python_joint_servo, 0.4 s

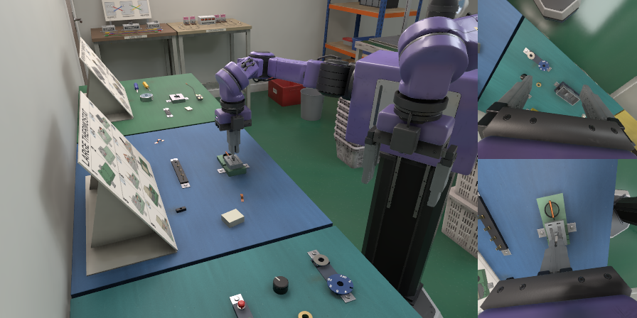R joints 104 100 84 128 -46 -121 9, 355 -409 927, 0 0 -100, -86 51 0, 3. L joints 147 8 36 74 6 -98 62, 540 101 1099, 0 0 -100, 0 100 0, 94. Torso joints 684. Camera 1083 216 1426, -67 -56 -49, -63 77 -2
right.servo_j([1.810, 1.752, 1.468, 2.230, -0.804, -2.106, 0.162])
right.gripper.move(0.003)
left.servo_j([2.563, 0.133, 0.623, 1.300, 0.097, -1.713, 1.079])
left.gripper.move(0.094)
torso.move(0.684)

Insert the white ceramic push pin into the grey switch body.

right.servo_j([1.774, 1.755, 1.471, 2.233, -0.845, -2.061, 0.134])
right.gripper.move(0.000)
left.servo_j([2.564, 0.133, 0.623, 1.300, 0.097, -1.714, 1.079])
